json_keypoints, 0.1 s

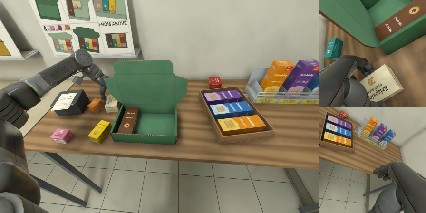R 263 -283 290, 0 0 -100, 100 0 0, 96, tips 15 -12 123, 21 106 124, 4 106 125, -13 107 122, -28 104 102. L 496 493 36, -8 15 -99, -46 87 17, 57, tips 15 -10 124, 24 -83 126, 6 -82 126, -10 -40 66, -21 -39 60. Base. Head 26 36. Camera 151 38 471, 63 35 -70, 43 -90 -7
{"right": {"points": [263.6, -283.2, 410.4, 205.5, -283.1, 290.5, 321.5, -283.3, 290.4], "thumb": [15.0, -12.1, 123.1], "index": [21.1, 105.7, 124.2], "middle": [4.0, 106.4, 125.3], "ring": [-12.5, 106.7, 121.6], "little": [-28.1, 104.4, 102.2]}, "left": {"points": [505.0, 474.7, 154.0, 478.0, 526.5, 42.3, 513.3, 459.2, 29.2], "thumb": [14.8, -10.3, 124.4], "index": [24.0, -82.7, 125.6], "middle": [6.1, -82.2, 125.6], "ring": [-10.0, -40.4, 65.7], "little": [-21.1, -38.9, 59.6]}, "base": [0.0, 0.0, 0.000], "head": [0.446, 0.629]}

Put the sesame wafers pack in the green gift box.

{"right": {"points": [263.8, -283.2, 410.4, 205.6, -283.1, 290.5, 321.6, -283.3, 290.4], "thumb": [14.9, -12.0, 123.1], "index": [21.1, 105.6, 124.2], "ring": [-12.6, 106.7, 121.6]}, "left": {"points": [505.1, 473.9, 155.7, 482.1, 518.2, 42.6, 509.4, 466.0, 32.4], "thumb": [15.8, -25.3, 123.4], "index": [23.0, -76.7, 125.6], "middle": [6.1, -74.2, 124.5], "ring": [-10.0, -40.4, 62.7], "little": [-20.1, -38.9, 56.6]}, "base": [-0.1, 0.0, 0.000]}
